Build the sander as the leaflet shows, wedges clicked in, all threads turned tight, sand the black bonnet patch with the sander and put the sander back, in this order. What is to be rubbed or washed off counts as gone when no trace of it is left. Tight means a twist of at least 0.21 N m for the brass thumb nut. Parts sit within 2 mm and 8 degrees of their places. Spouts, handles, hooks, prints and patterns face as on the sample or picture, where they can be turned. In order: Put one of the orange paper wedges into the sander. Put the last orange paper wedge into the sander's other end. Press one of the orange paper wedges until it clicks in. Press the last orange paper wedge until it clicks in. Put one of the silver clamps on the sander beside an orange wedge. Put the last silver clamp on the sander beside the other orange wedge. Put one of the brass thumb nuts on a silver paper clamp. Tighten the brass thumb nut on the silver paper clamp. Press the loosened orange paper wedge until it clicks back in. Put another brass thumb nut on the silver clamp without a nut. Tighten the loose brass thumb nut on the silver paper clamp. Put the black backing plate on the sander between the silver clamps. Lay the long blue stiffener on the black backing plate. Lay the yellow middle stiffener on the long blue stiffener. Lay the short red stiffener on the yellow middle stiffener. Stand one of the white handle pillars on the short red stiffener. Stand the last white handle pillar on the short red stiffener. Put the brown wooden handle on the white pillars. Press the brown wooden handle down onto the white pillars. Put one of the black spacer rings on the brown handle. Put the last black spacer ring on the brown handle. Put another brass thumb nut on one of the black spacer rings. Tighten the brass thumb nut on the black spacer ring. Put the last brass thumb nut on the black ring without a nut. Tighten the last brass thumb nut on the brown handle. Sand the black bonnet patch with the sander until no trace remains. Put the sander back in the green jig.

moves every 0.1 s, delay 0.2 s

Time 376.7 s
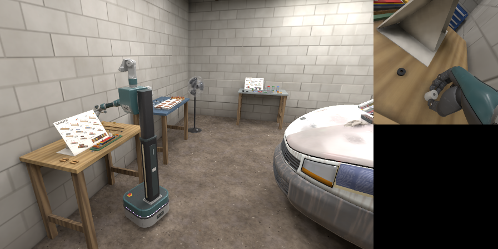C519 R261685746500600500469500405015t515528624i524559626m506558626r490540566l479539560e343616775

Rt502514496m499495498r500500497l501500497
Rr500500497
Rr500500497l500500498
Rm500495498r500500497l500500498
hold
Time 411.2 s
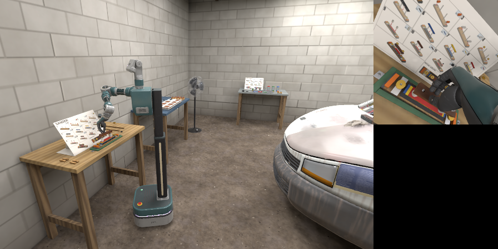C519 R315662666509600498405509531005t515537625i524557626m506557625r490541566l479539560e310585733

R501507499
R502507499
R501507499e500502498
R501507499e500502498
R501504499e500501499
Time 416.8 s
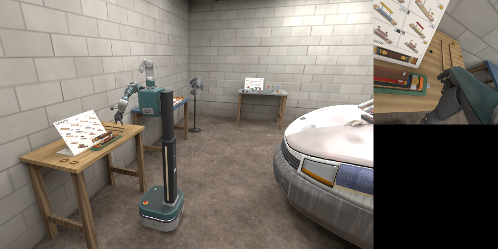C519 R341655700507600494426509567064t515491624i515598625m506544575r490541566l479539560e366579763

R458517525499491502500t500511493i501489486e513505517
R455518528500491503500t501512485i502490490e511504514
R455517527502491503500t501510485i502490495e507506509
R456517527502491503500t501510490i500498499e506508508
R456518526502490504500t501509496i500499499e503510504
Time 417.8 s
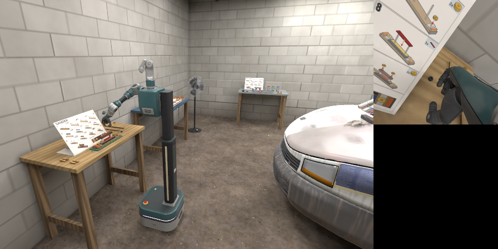C519 R299671727502600499410502543023t516519607i517571607m506544574r490540566l478539559e372586772

R471525516500493501500t500502499i500496499m500500499r500500499
R485525507500495501500t500501500i500500501m500500501r500500501
R495518501t500502500i500499500m501500500r500499500
R500509499t501500500i500502500m500500501r500500501l501500501
Ri500501500
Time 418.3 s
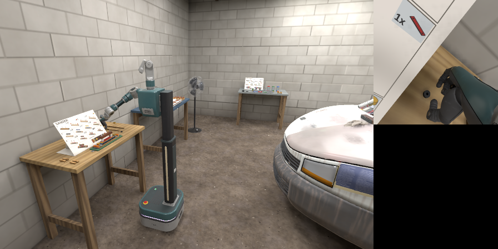C519 R284683736500600500405500531018t516524606i517569608m506544574r490540566l478539559e370594769

hold
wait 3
R500499498
hold
hold
R501499499
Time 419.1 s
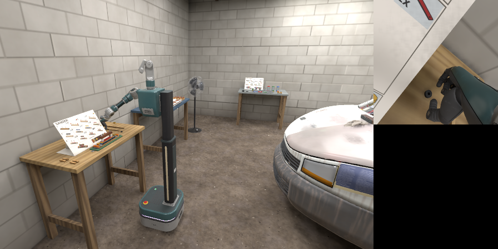C519 R284685736500600500405500531018t517524606i517570608m506544574r490540567l479539560e370596768

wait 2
R499504498
R498508498
R499511498e497505493
R500510499
R501511499
R501512499
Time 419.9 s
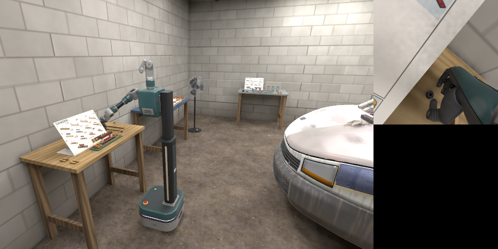C519 R283687736500600500405500531018t517524606i517570608m506544574r490540567l479539560e369597767

R501510499
R501508499500500500500
hold
R501502499
hold
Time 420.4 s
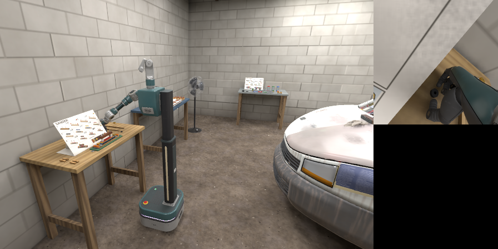C519 R283693736500600500405500531018t517524606i517570608m506544574r490540567l479539560e368600765

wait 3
Rt500502500i500498500
Rt500505500i500496500
hold
Ri500496500
Rt500502500i500496501
Ri500496501
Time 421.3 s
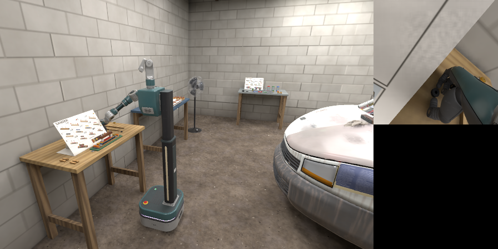C519 R283693736500600500405500531013t517527606i517567607m506544574r490540567l479539560e368601765

Rt500502500i500496500
Rt500503500i500495500
Rt500503500
Rt500500499i500499499r500500499l500500499
R501500499t501502498i501497498m500500497r500500497l500500498
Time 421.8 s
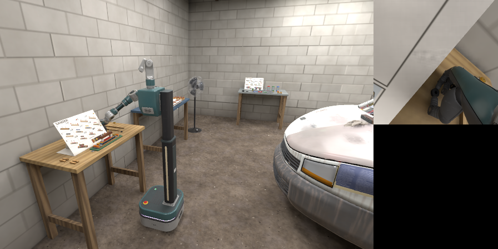C519 R283693736500600500405500531007t517530606i518562608m506544574r490540567l479539560e368601765

Rt501503498i501496498l500500497
Rt501504499m500500497r500500497
Ri501495499m500500497r500500497l501500497
Rt500504499m500500497r500500497
Rm500500497r500500497l501501498
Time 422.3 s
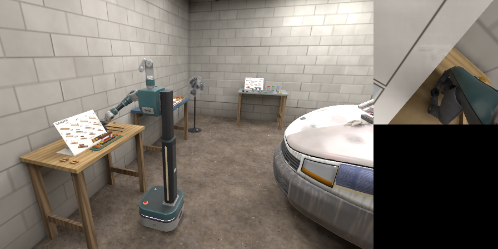C519 R283693736500600500405500531006t518532606i518561607m506544571r490540563l479539557e368601765

Rm500500497r500500497l500500498
hold
R501494498i500495498m500500497r500501497l500500498
R501482498
R499467501m500500497
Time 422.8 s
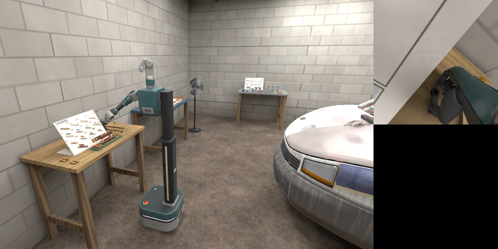C519 R283693736500600500405500531006t518532606i519561608m506544567r490540559l479540554e368601765

R496456506m500501498r499501499l500501499e502473509
R492451514e503470509
R489452523e506472510
R500458520r500502499l500501499
R524468507
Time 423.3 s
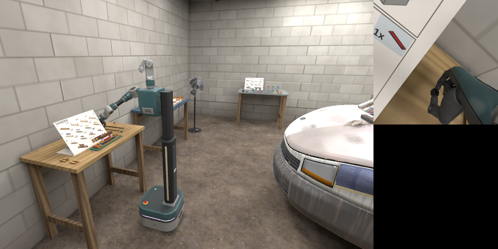C519 R282677739500600500405500531006t518532606i518561608m506545563r490542557l478541552e370591769

R546478492e526481526
R555483485500499500500e526484524
R557487481e524487520
R556488480
R554490476
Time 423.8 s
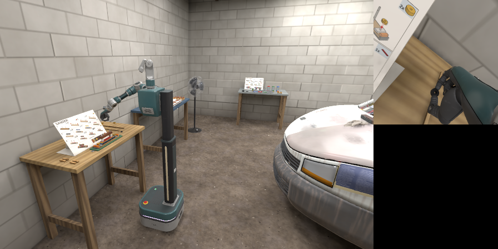C519 R294662741499600500405500531006t518532606i518561608m506545563r490543556l478542551e380580780

R550489471e510495506
R544489462e498494497
R535491453
R523493446501500499500
R511496443
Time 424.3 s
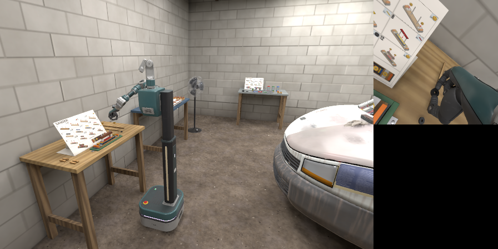C519 R320656729499600500405500531006t518532606i518561608m506545563r490543556l478542551e387576785

R500498441e459502459
R493499441e460502454
R489499441e463503451
R488500442e468506452
R487500442t499503498i501495497e472507451
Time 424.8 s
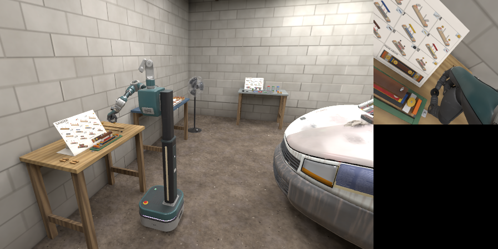C519 R324654701500600500405500531006t518532606i518561608m506545563r490543556l478542551e370577768

R487500442e476507450
R488501443e480508450
R488502446e484512452
R491508457e489523464
R495514474
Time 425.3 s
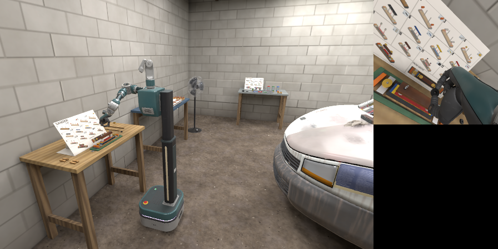C519 R317655673500600500405500531006t518532606i518561608m506545563r490543556l478542551e356580743

R499516490e499528494
Re501519502
hold
hold
R501501499
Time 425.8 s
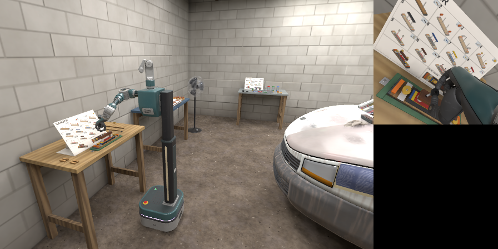C519 R314660660501600500405500531006t518532606i518561608m506545563r490543556l478542551e353591732

R500501500
R500505501
R500510501e502513504
R500512501e502517502
R500511501e503518504
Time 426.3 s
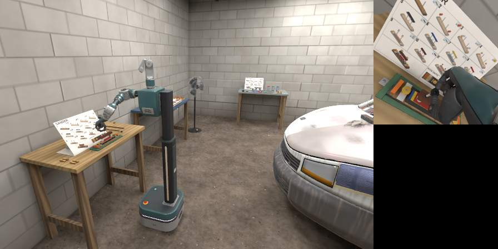C519 R314660661500600500405500531006t518532606i518561608m506545563r490543556l478542551e353592733

R500508500e503516504
R501507500e503515503
R501506499e503514503
R501505500e503512503
R501503499
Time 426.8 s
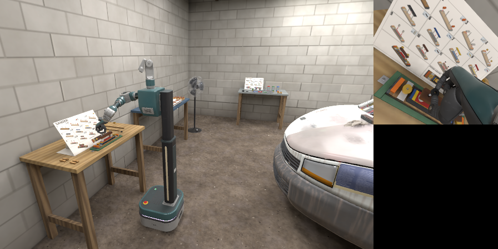C519 R314665661500600500405500531006t518532606i518561608m506545563r490543556l478542551e354600734

R501501499
hold
hold
hold
hold
R501500500
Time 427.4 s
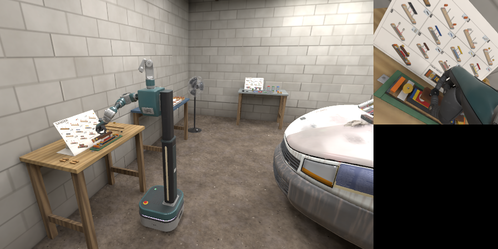C519 R314667661500600500405500531006t518532606i518561608m506545563r490543556l478542551e355603734

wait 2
R501506500e503512502
R501513500e506522503
R501515500
R501510500
R501505499
hold
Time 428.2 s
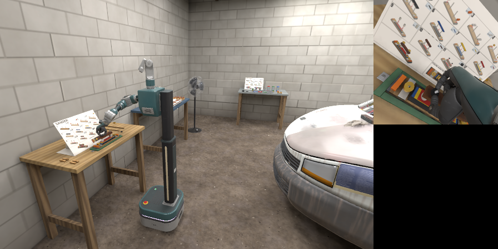C519 R314671662500600500405500531006t518532606i518561608m506545563r490543556l478542551e356609734

hold
hold
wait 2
Rt500501500i501497499
Rt499500500i500499500
Rt500499500i500501500
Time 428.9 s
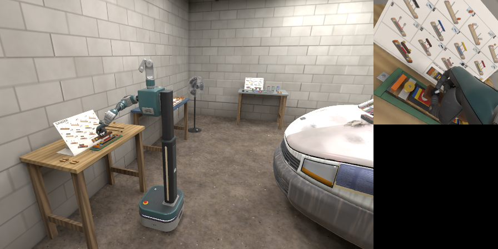C519 R314672662500600500405500531006t518532606i518561607m506545563r490543556l478542551e357609734

Rt500498500i500502500
Rt500497501i499503500
Rt500496501i499503500
Rt500492502i499508501m500499504r500498503l500499503
Rt499492502i499508501m500498507r500499503
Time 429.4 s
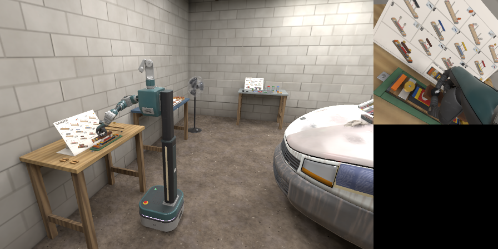C519 R314672662500600500405500531009t518530606i518563607m506545563r490543556l478542551e357610734

Rt499492501i499505501m500498507r500498506l501498506
Rt499494500i500501500m500500506r500499504
Rt500500499i500499500m500501504l500500503
Rt500503499m500501503r500500502l500500502
R501493499t500503500r500500502
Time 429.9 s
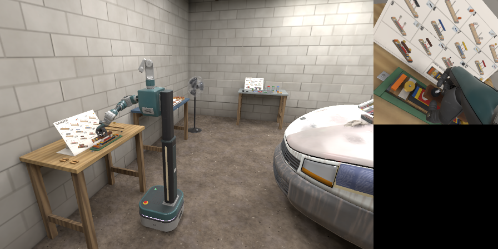C519 R314672662500600500405500531021t517521607i517571608m506543571r490541562l479539556e357610734

R501482499r500500502
R501468502500498500500r500500502l501500501
R502456506500497500500
R504459514500493500500e501475524
R506473524500488500500r500499501e507480536
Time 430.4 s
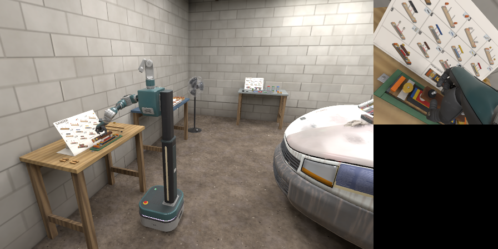C519 R314666662500600500405500530018t517523607i517570608m506544574r490541565l478539559e356607735

R508489534500483500500e515487548
R509497539500481500500e522493554
R509500540500480500500e526492553
R509500539499480500500e530492551
R509500539499480500500e533491548
